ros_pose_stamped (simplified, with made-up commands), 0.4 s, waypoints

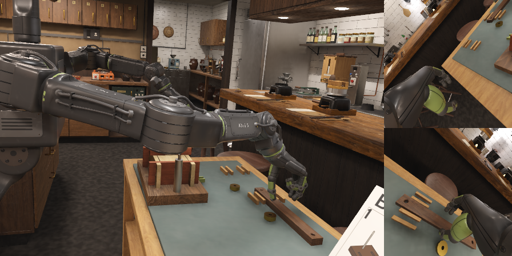R 679 -237 65, 0 0 -100, 100 -2 0, 44, tips 15 17 124, 24 76 126, 6 76 125, -10 40 66, -21 39 59. L 516 320 146, 0 0 -100, -94 34 0, 45, tips 15 -17 124, 24 -77 125, 6 -77 125, -10 -40 66, -21 -39 59. Base. Camera 179 -949 422, 29 93 -22, 96 -29 7
right_pose: {position: {x: 0.6785, y: -0.2366, z: 0.0649}, orientation: {x: -0.712, y: -0.702, z: -0.001, w: 0.000}}
right_gripper: {position: 0.0444}
right_thumb: {thumb_x: 0.0146, thumb_y: 0.0169, thumb_z: 0.1245}
right_index: {index_x: 0.0236, index_y: 0.0764, index_z: 0.1255}
right_middle: {middle_x: 0.0063, middle_y: 0.0763, middle_z: 0.1253}
right_ring: {ring_x: -0.0098, ring_y: 0.0403, ring_z: 0.0659}
right_little: {little_x: -0.0212, little_y: 0.0389, little_z: 0.0593}
left_pose: {position: {x: 0.5164, y: 0.3203, z: 0.1460}, orientation: {x: -0.575, y: 0.818, z: 0.000, w: 0.003}}
left_gripper: {position: 0.0450}
left_thumb: {thumb_x: 0.0152, thumb_y: -0.0168, thumb_z: 0.1242}
left_index: {index_x: 0.0237, index_y: -0.0770, index_z: 0.1253}
left_middle: {middle_x: 0.0058, middle_y: -0.0767, middle_z: 0.1250}
left_ring: {ring_x: -0.0098, ring_y: -0.0405, ring_z: 0.0661}
left_little: {little_x: -0.0214, little_y: -0.0389, little_z: 0.0594}
base: {forward: 0.0000, left: 0.0000, turn_left: 0.000}

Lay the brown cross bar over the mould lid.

right_pose: {position: {x: 0.6778, y: -0.2367, z: 0.0297}, orientation: {x: -0.713, y: -0.702, z: -0.001, w: 0.000}}
right_thumb: {thumb_x: 0.0147, thumb_y: 0.0165, thumb_z: 0.1243}
right_index: {index_x: 0.0236, index_y: 0.0771, index_z: 0.1256}
right_middle: {middle_x: 0.0063, middle_y: 0.0768, middle_z: 0.1253}
right_ring: {ring_x: -0.0099, ring_y: 0.0403, ring_z: 0.0659}
right_little: {little_x: -0.0209, little_y: 0.0389, little_z: 0.0593}
left_pose: {position: {x: 0.5164, y: 0.3204, z: 0.1460}, orientation: {x: -0.575, y: 0.818, z: 0.001, w: 0.003}}
left_gripper: {position: 0.0454}
left_thumb: {thumb_x: 0.0147, thumb_y: -0.0162, thumb_z: 0.1242}
left_index: {index_x: 0.0238, index_y: -0.0772, index_z: 0.1252}
left_middle: {middle_x: 0.0058, middle_y: -0.0773, middle_z: 0.1250}
left_ring: {ring_x: -0.0098, ring_y: -0.0405, ring_z: 0.0655}
left_little: {little_x: -0.0212, little_y: -0.0389, little_z: 0.0595}
